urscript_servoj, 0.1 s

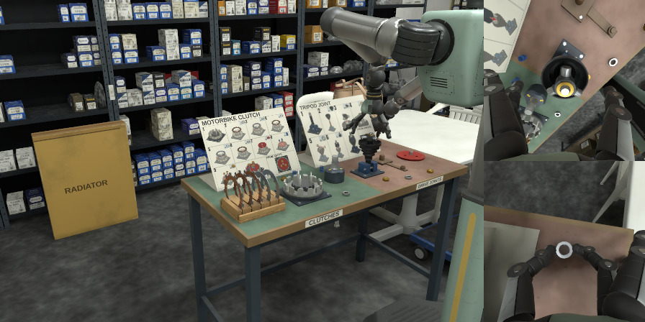R joints 71 27 -129 42 -8 7 -157, 765 -325 18, 56 15 -81, 26 -97 0, 25, tips 0 -23 145, 23 102 130, 0 20 147, -23 99 132. L joints 102 4 -120 104 -59 5 -142, 437 -13 183, 0 0 -100, -86 -50 0, 126, tips 0 75 145, 23 -100 131, 0 -74 147, -23 -103 129. Torso joints 862. Base. Camera -724 1240 678, 82 -45 -35, -49 -87 -3
servoj([1.2377, 0.4758, -2.2445, 0.7357, -0.1439, 0.1297, -2.7468]) # right
rq_move(204) # right
set_thumb([0.000, -0.023, 0.145]) # right
set_index([0.023, 0.102, 0.130]) # right
set_middle([0.000, 0.020, 0.147]) # right
set_ring([-0.023, 0.099, 0.132]) # right
servoj([1.7880, 0.0746, -2.0959, 1.8163, -1.0240, 0.0876, -2.4742]) # left
rq_move(0) # left
set_thumb([0.000, 0.075, 0.145]) # left
set_index([0.023, -0.100, 0.131]) # left
set_middle([0.000, -0.074, 0.147]) # left
set_ring([-0.023, -0.103, 0.129]) # left
set_torso([0.862])
set_base([0.000, 0.000, 0.0000])

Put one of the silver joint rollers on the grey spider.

servoj([1.2610, 0.4927, -2.2454, 0.7681, -0.1578, 0.1308, -2.7452]) # right
rq_move(234) # right
set_thumb([0.000, -0.017, 0.144]) # right
set_index([0.023, 0.096, 0.135]) # right
set_middle([0.000, 0.013, 0.145]) # right
set_ring([-0.023, 0.098, 0.134]) # right
servoj([1.8091, 0.0902, -2.0763, 1.8429, -1.0415, 0.1000, -2.4377]) # left
rq_move(2) # left
set_thumb([0.000, 0.070, 0.145]) # left
set_index([0.023, -0.102, 0.129]) # left
set_middle([0.000, -0.069, 0.147]) # left
set_ring([-0.023, -0.102, 0.130]) # left
set_base([0.000, 0.000, -0.0003])
